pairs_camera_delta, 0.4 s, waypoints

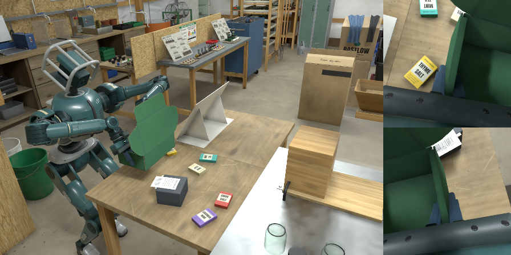R -270 162 1393, 48 86 16, -51 42 -75, 9. L -154 61 1578, 47 87 17, -50 41 -76, 9. Base. Camera 1696, -4 -89 -46

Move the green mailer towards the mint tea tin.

R: position x=-23 y=+90 z=+20 rotation rx=-0.2 ry=+0.2 rz=+0.9 grip=-5 | L: position x=-17 y=+87 z=+26 rotation rx=-0.5 ry=-0.1 rz=+0.2 grip=-5 | base forward=+0 left=+0 turn_left=+0.0
